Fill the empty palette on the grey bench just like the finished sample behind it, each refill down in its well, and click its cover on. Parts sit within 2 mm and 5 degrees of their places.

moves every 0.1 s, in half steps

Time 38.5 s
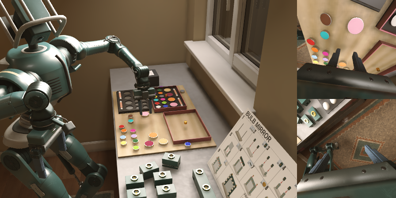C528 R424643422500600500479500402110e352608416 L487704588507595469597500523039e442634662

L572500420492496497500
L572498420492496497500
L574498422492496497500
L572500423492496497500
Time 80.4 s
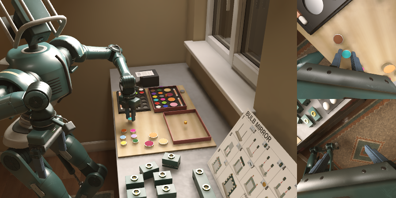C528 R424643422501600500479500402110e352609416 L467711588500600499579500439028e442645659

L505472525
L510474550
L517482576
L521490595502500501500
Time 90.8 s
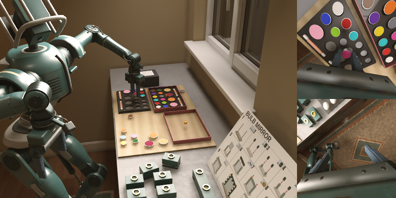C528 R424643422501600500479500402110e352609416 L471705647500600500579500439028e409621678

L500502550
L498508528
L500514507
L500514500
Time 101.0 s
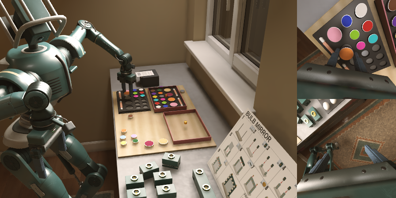C528 R424643422501600500479500402110e352609416 L459708654500600500579500439043e399615679

L500508500
L499516502
L499516502
L500512500
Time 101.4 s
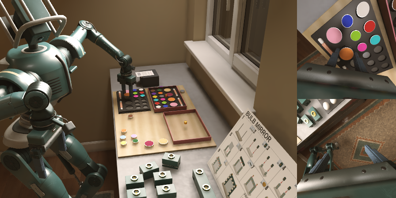C528 R424643422501600500479500402110e352609416 L459711655500600500579500439043e400615679

L501512498
L500510500
L500508500
L500506500
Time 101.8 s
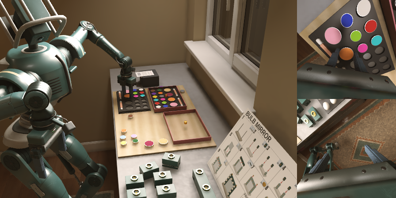C528 R424643422501600500479500402110e352609416 L459713655500600500579500439043e401616679

hold
hold
hold
L500498500500500500509
hold
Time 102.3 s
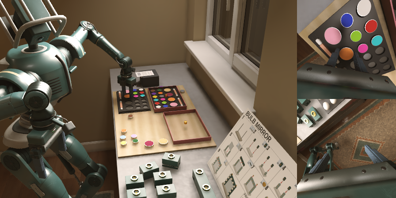C528 R424643422501600500479500402110e352609416 L459713655500600500579500439048e401616679

L500498500
L500496500
L500484500
L501472496500500500490
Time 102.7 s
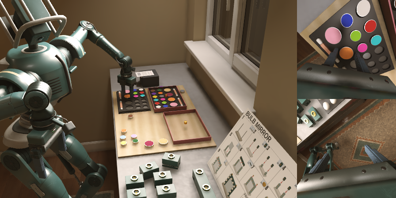C528 R424643422500600500479500402110e352609416 L459711655500600500579500439052e400615679

L500470474
L500478445
L502488420
L504494404
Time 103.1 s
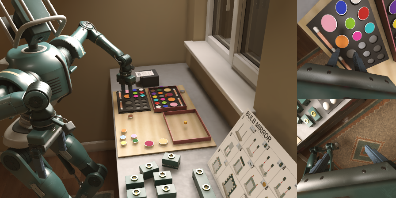C528 R424643422501600500479500402110e352609416 L459706644500600500579500439042e402617679

L504498397
L503500394
L503500394
L503500394
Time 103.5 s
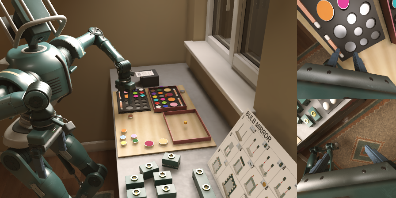C528 R424643422501600500479500402110e352609416 L459706620500600500579500439042e416626677

L503500394
L503500394e587550452
L504500397e585548444
L504500397
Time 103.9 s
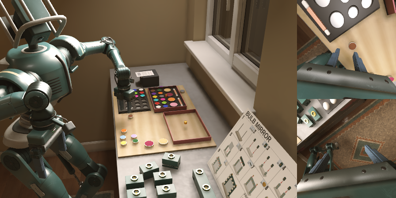C528 R424643422501600500479500402110e352609416 L460706597500600500579500439042e434638666

L501500397
L503500394
L503500394
L504500397
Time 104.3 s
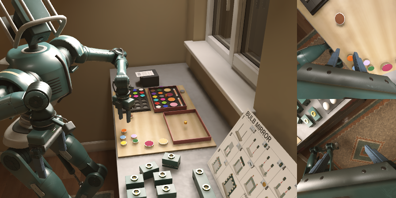C528 R424643422501600500479500402110e352609416 L460706577500600500579500439042e450649648

L502500396
L502500396
L504500404
L501500415
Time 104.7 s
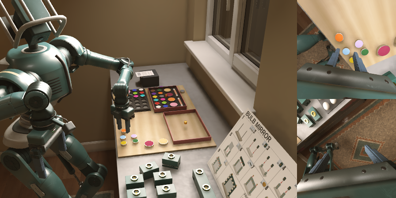C528 R424643422500600500479500402110e352609416 L461706554499600500579501439042e460654626

L502500432499500497500
L501500448
L502508472
L501514491
